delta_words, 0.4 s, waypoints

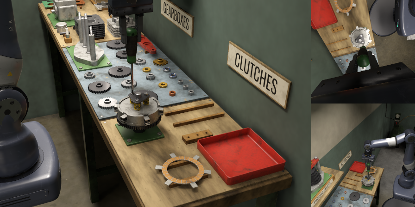R -66 412 1053, -1 100 -1, -92 -1 -39, 31. Base. Camera 715, 0 51 86, 100 0 0

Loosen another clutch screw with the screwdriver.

R right 3 down 1 ccw 56 close 10 B500500500
